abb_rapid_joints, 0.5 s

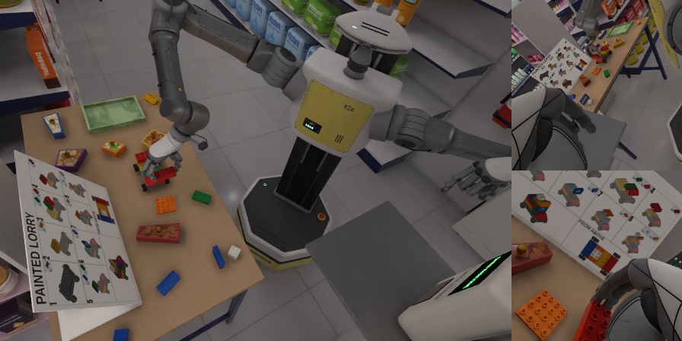R joints 100 88 -112 123 -123 63 -83, 522 -383 103, -1 0 -100, 86 -51 -1, 57, tips 13 15 134, 25 88 135, 7 88 135, -11 46 60. L joints -35 86 89 131 145 -94 -16, 270 397 378, 0 0 -100, -42 91 0, 55, tips 11 -2 134, 16 -100 136, 7 -47 80, -11 -44 71. Torso joints 614. Base. Camera 923 55 867, -60 -20 -77, -49 86 16
T_ROB_R: MoveAbsJ [100.3,88.1,-112.1,122.9,-123.3,63.3,-82.7], vmax, fine, tool0;
T_ROB_R: g_MoveTo 57.3;
T_ROB_R: Set_thumb [12.7,14.5,134.0];
T_ROB_R: Set_index [25.3,87.8,135.1];
T_ROB_R: Set_middle [6.6,88.3,134.9];
T_ROB_R: Set_ring [-10.9,46.4,59.9];
T_ROB_L: MoveAbsJ [-34.9,86.3,88.6,130.6,145.3,-93.8,-15.9], vmax, fine, tool0;
T_ROB_L: g_MoveTo 55.0;
T_ROB_L: Set_thumb [10.6,-2.0,133.8];
T_ROB_L: Set_index [16.2,-99.7,135.5];
T_ROB_L: Set_middle [6.6,-46.7,80.2];
T_ROB_L: Set_ring [-11.1,-43.8,71.3];
Set_torso [613.9];
Set_base [0.0,0.0,0.0];

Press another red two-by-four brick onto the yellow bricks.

T_ROB_R: MoveAbsJ [98.9,100.6,-115.0,117.7,-121.7,54.0,-98.4], vmax, fine, tool0;
T_ROB_R: g_MoveTo 42.8;
T_ROB_R: Set_thumb [14.7,51.5,125.0];
T_ROB_R: Set_index [23.7,68.0,132.1];
T_ROB_R: Set_middle [6.0,71.1,130.9];
T_ROB_R: Set_ring [-10.9,46.2,60.2];
T_ROB_L: MoveAbsJ [-34.9,86.3,88.3,130.7,145.1,-93.6,-16.0], vmax, fine, tool0;
T_ROB_L: g_MoveTo 54.9;
T_ROB_L: Set_thumb [10.2,-2.7,133.8];
T_ROB_L: Set_middle [6.6,-46.7,80.3];
T_ROB_L: Set_ring [-11.1,-44.1,70.5];
Set_torso [614.7];
Set_base [-0.1,0.1,0.0];
